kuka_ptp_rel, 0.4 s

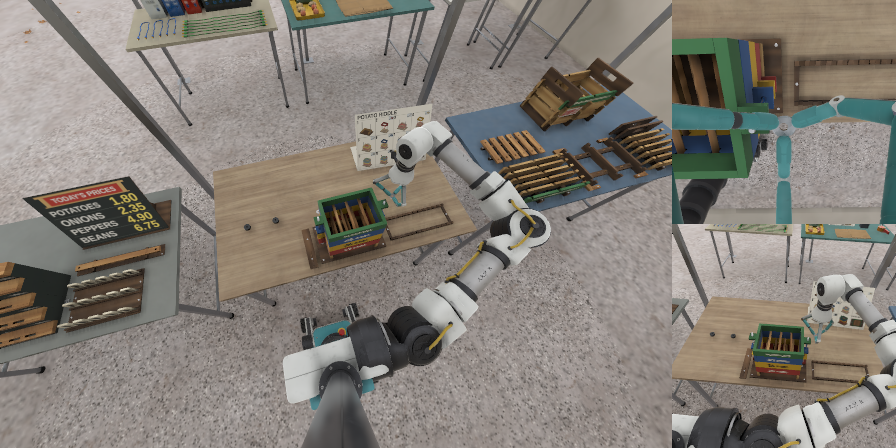R joints 124 67 -110 93 -78 96 -34, 513 -368 274, 1 0 -100, -51 -86 -1, 16, tips 0 -12 166, 13 8 167, -14 8 167. Torso joints 309. Base. Camera 96 -27 1053, 42 -11 -90, -26 -97 -1

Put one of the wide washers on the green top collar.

PTP_REL {A1 0.34, A2 -0.57, A3 1.25, A4 3.49, A5 0.85, A6 0.90, A7 4.24}
GRIP(1.5)
